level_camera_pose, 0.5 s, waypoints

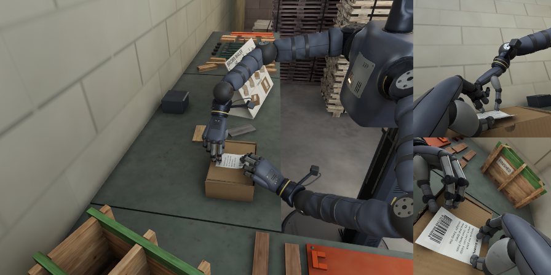R 23 617 766, 0 100 -1, -32 -1 -95, 30, tips 17 25 125, 24 70 125, 6 71 126, -10 40 66, -22 39 60. L 118 607 705, -51 37 77, 57 82 -2, 23, tips 18 -26 125, 24 -64 125, 6 -65 125, -10 -40 66, -21 -39 59. Base. Camera 1528, -2 58 82, 100 4 0
R506654441500600499468499405030t500500500i500500500m500500500r500500500l500500500 L530652426449537577557582498023t500500500i500500500m500500500r500500500l500500500 B500500500

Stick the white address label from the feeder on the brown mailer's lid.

R506656442500600500468500405031t498500499i500499500m500498499l501500500 L547646417449538577557582498021t497497499l501500500 B500500501
